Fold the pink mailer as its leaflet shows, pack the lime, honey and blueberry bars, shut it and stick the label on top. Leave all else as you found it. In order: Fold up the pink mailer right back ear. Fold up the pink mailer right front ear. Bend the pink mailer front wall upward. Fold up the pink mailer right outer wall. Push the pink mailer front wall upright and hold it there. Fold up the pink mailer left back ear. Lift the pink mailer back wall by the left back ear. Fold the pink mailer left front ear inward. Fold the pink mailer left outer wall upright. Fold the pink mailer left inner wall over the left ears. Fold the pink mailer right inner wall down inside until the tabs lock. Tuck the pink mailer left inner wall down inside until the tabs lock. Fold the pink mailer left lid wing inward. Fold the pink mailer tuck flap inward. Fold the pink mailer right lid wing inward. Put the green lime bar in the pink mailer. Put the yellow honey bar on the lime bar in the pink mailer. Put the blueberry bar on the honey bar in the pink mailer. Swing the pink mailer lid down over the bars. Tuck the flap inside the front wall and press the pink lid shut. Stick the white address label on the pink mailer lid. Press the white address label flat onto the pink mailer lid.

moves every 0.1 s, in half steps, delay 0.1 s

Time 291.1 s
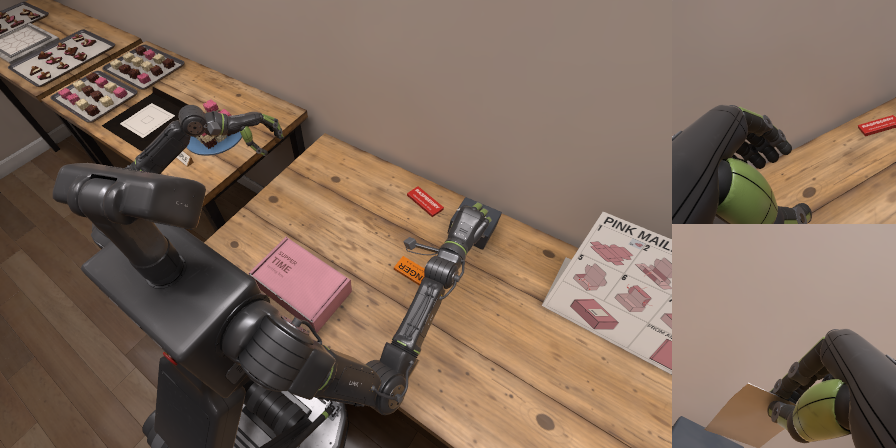C553 R574711413547557567533418547000t515540624i521550625m504553625r488548621l473549610e506721305 L436688467552585490431534436050t515486624i521421625m504420625r487420621l472418609e334691427

R501458498
R499420497
R499404497
R499406497
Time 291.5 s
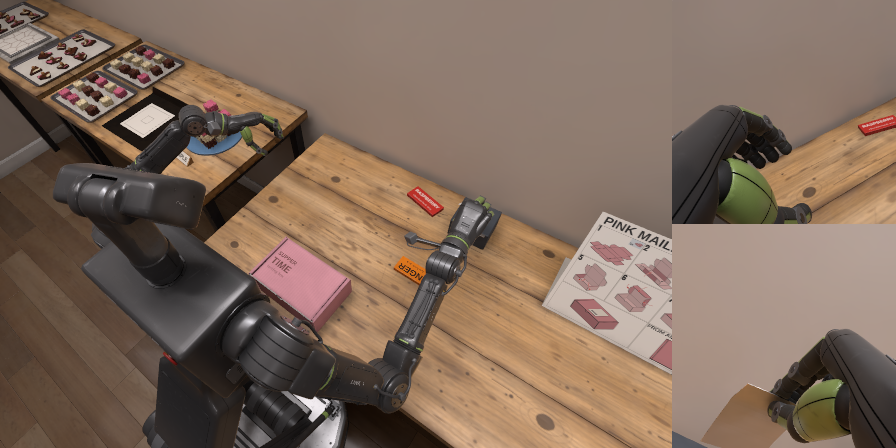C553 R574703413547557567533418547000t515540624i521550625m504553625r488548621l473549610e508720306 L436688467552585490431534436050t515486624i521421625m504420625r487420621l472418609e334691427

R499404497t501512496m501495498
R499406497
R499406497
R498410499500498500500
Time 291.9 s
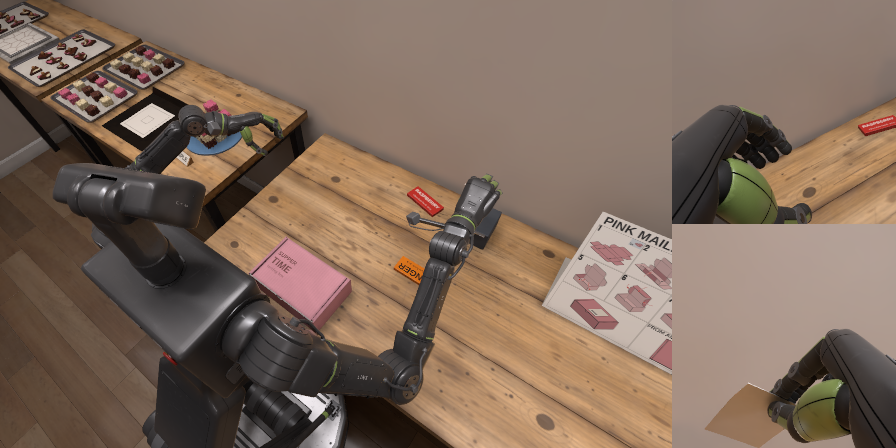C553 R574683413547557567533418547000t515540624i521550625m504552625r488548621l473549610e516714310 L436688467552585490431534436050t515486624i521421625m504420625r487420621l472418609e334691427

R499422497
R499440497
R499466497
hold
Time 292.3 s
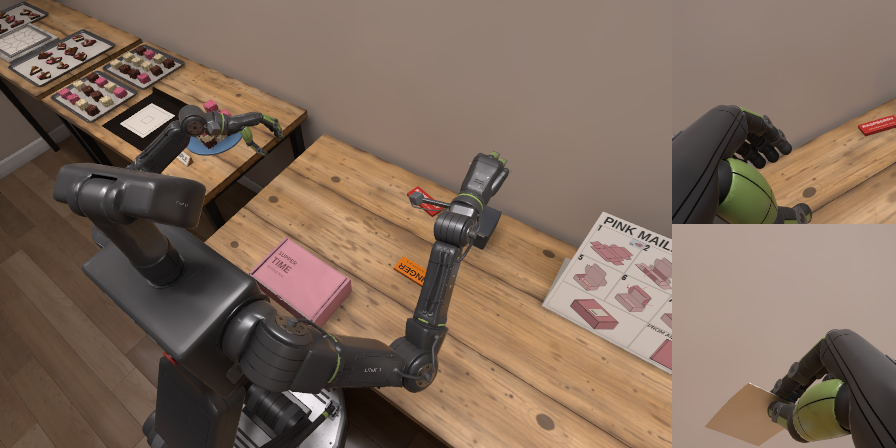C553 R574667413547557567533418547000t515540624i521550625m505552625r488548621l473549610e522706313 L436688467552585490431534436050t515486624i521421625m504420625r487420621l472418609e334691427

hold
hold
B497500500
R499498497 B487500499
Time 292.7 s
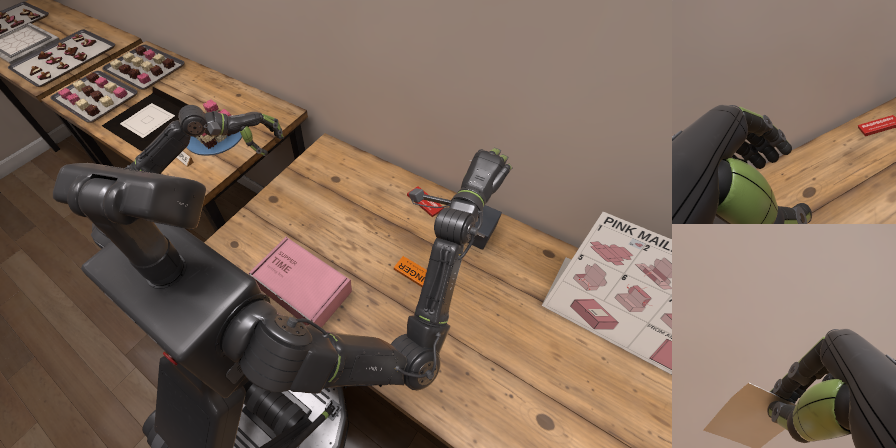C553 R574665413547557567533418547000t515540624i521550625m505552625r488549621l473549610e523706314 L436688467552585490431534436050t515486624i521421625m504420625r487420621l472418609e334691427

B474500498
B461500497
B451500496
Rt501512495i500493497m500495497 B443500495
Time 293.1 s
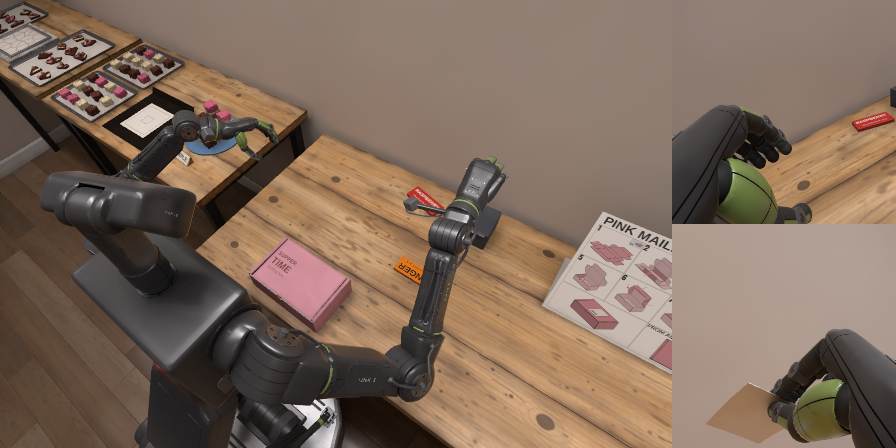C553 R569666405547557567533418547000t515540624i521550625m505552625r488549621l473549610e517706305 L432688460552585489431534436050t515486624i521421625m504420625r487420621l472418609e328690419

B439500495
B438500495
Ri499495498 B441500495
B447500496
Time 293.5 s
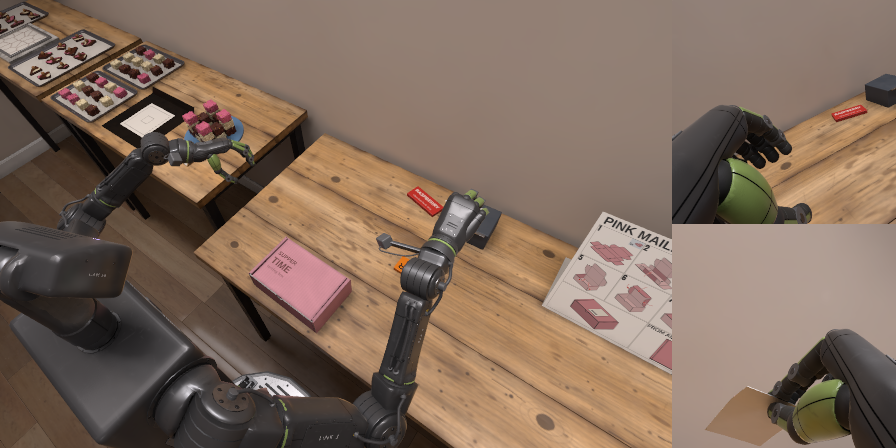C553 R553665381548557567533418546000t515539624i521548625m504552624r488548621l473549610e501706283 L417687438552585489430534437050t515486624i521421625m504420625r487420621l472418609e314691400

B456500497
B468500497
B481500498
hold
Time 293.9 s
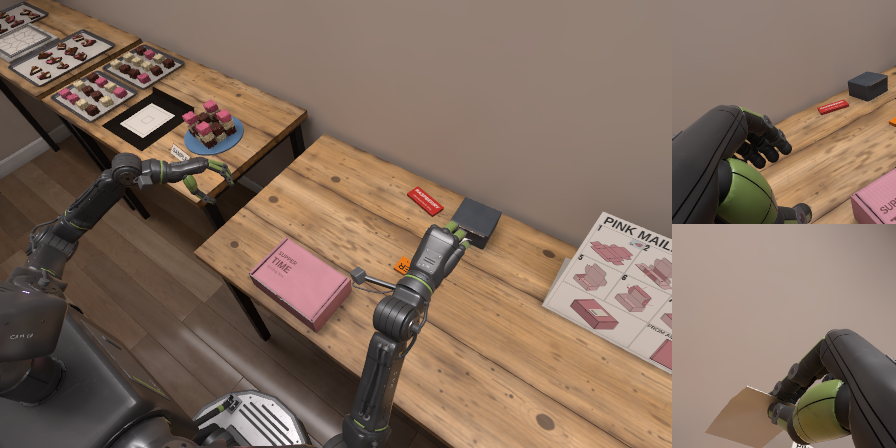C553 R541664363549557566534418546000t514539624i521548625m504551624r488548621l473549610e488706267 L406687421552585489429535438050t515486624i521421625m504420625r487420621l472418609e304691385

hold
hold
hold
hold
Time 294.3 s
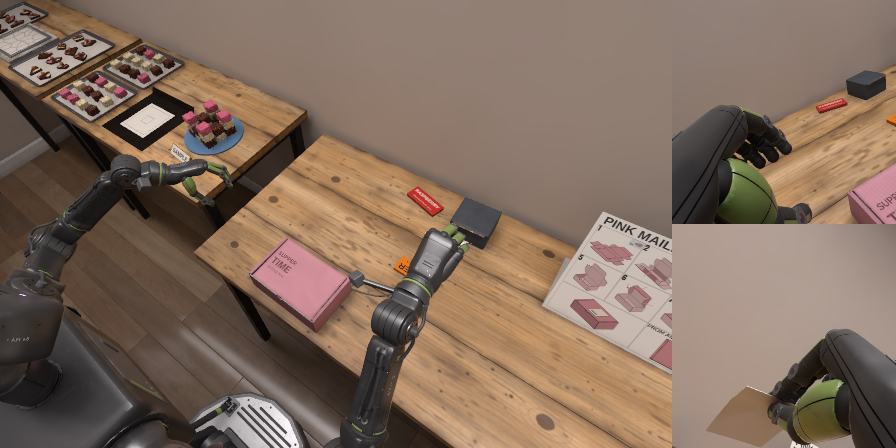C553 R542666363549557566534418546000t514539624i521548625m504551624r488548621l473549610e487706265 L406688422551585488429534438050t515486624i521421625m504420625r487420621l472418609e303691384

hold
Rt502514495i500496499
hold
hold
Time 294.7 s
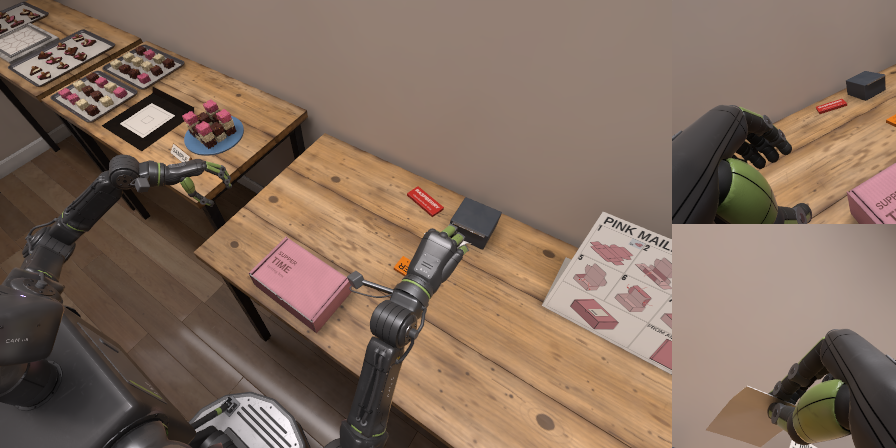C553 R541665362549557566534418546000t514539624i521549625m504551624r488548621l473549610e487706265 L405687421552585488429535438050t515486624i521421625m504420625r487420621l472418609e302691384

hold
R461518503t502512496i499493498 L522510491504514506500t500491500i500505500m500508500r500508500l500507500
R421538511 L544520481508526511500t500490500m500510500r500510500l500510500
R407548517500502500500 L556526480509530513500t500495500i500505500m500505500r500505500l500505500
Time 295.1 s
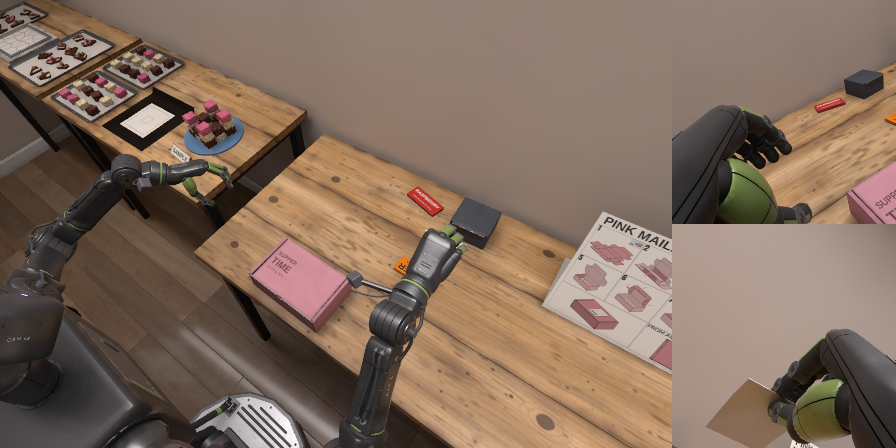C553 R538667363549557566534418546000t515540623i521551626m504551624r488549621l473549610e485708265 L408689421549586487426534441048t515485624i521422625m504422625r487421622l472419609e304691385

R410546516 L555526482509530513500t500497500i500505500m500504500r500504500l500504500
R408548516 L556526480509530513500t500498500i500505500
R408548516500502500500 L554524480509530513500t500497500i500502500m500502500
R406548515e421542513 L555526478509532513500t501484497i499507499m501505499
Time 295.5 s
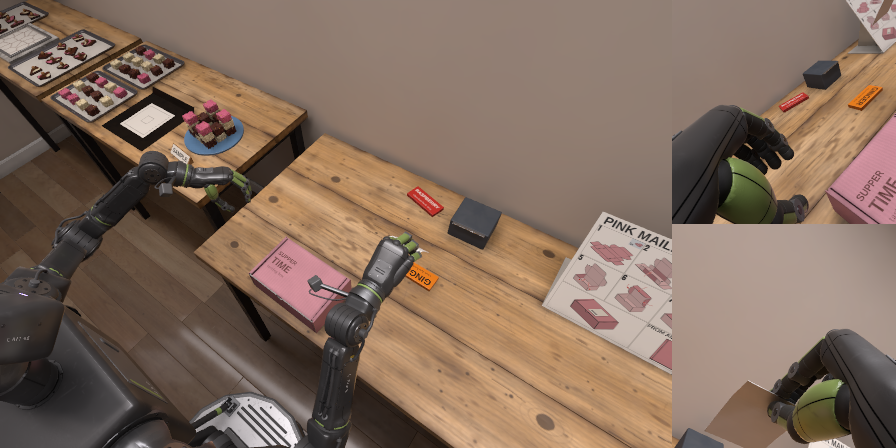C553 R518677367550557566534418545000t515540624i521550625m504551624r488549621l473549610e470720269 L419695417537591483412529462034t515478624i521429625m504429625r487429622l472427610e318693390

R408546516e442530496 L554526480507530512500t500495499i500503499m500502499
R410546516499500502500e462520486 L552530479507530512500t501487497i499508498m500504499
R411546515e475512483 L551532478509530513500t499508502i500497501m500498501
R410546516e481510484 L546536478509530513500
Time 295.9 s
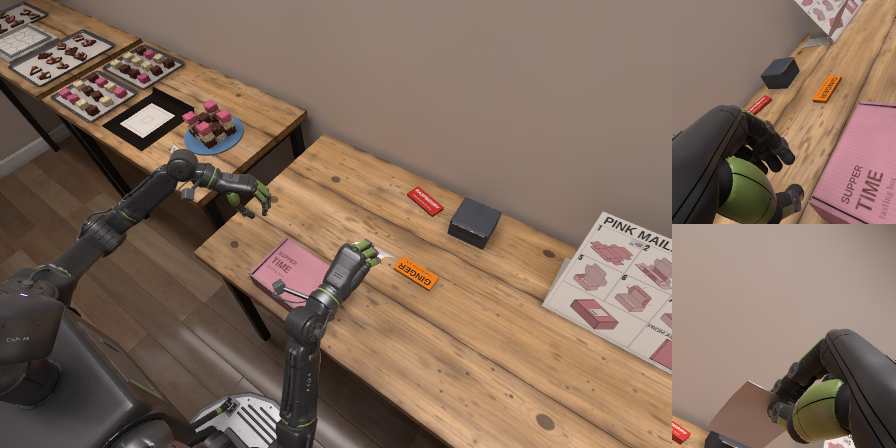C553 R498688371550557565535418545000t515540624i521550625m504551624r488549621l473549610e456728269 L431702413523595481403521486019t516468623i521434624m504433624r487430622l472428610e333693394

R410548516500502500500e485508490 L542540478509530513500
R410548516e489504495 L537546478509530513500
R410546516e496500503 L530550479509530513500t500501500
R408546516497500501500e502498510 L524552478509530513500
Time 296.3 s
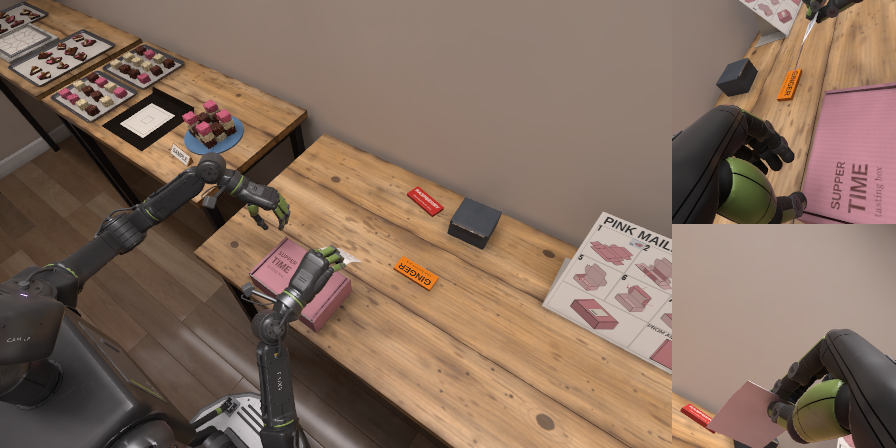C553 R481697374551557564536418545000t515540624i521550625m504551624r488549621l473549610e452730266 L439710409511598483401512507029t515475625i521431626m504431625r487430622l472428610e347692395

R411546515e502496519 L521552479509530513500
R425538513e487500518 L518544482508524511500
R442536510500500500500e472506511 L514534485505518507500
R465548503e476508495 L505518489503510504500
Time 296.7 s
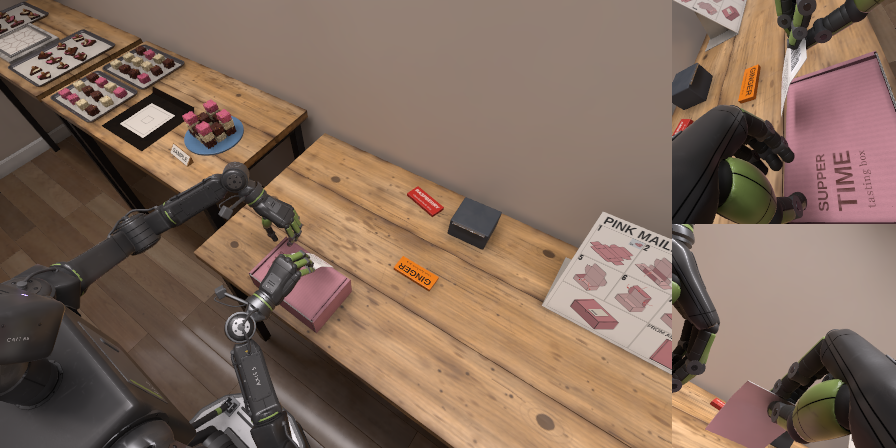C553 R460708378551557564536418545000t515540624i521550625m504551624r488549621l473549610e451729269 L444723405497599489405500531030t515475625i521431626m504431625r487430622l472428610e356692393

R486562498e487508481 L500504496502504501500
R492566489e492506474
R489564481e493506472
R486560478e491504473
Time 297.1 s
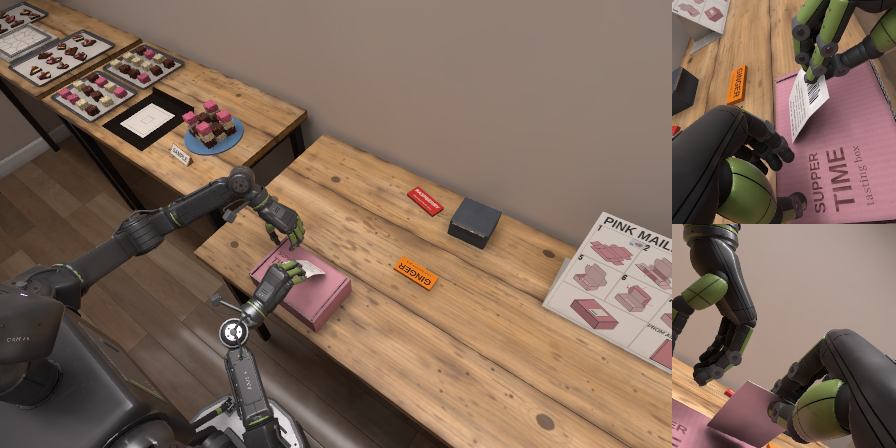C553 R454721378551557564535418545000t515540624i521550625m504551624r488549621l473549610e447731266 L444726404495599491407498536030t515475625i521430626m504431625r487430622l472428610e358693393

R485554480e491504478
R488542483e492502485
R493530488499502502500e495502491
R496516494
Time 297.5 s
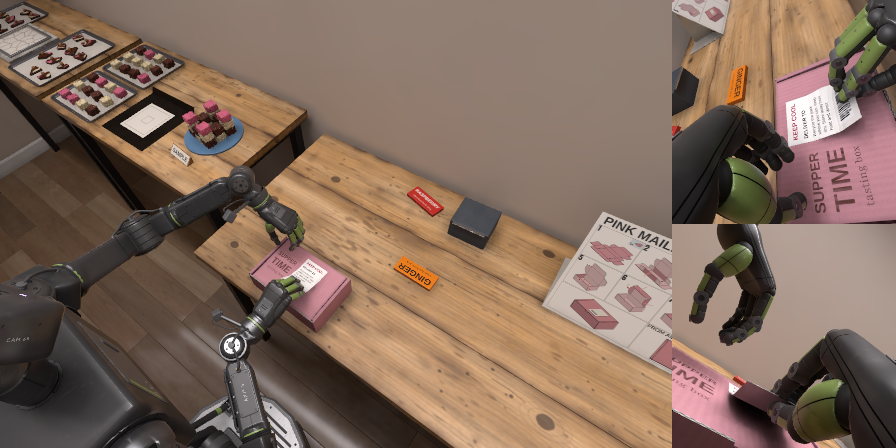C553 R452733374551557564535418545000t515540624i521550625m504551624r488549621l473549610e445732260 L444726404495599491407498535030t515475625i521430626m504431625r487430622l472428610e358693393

R499504497500500500500
hold
hold
hold
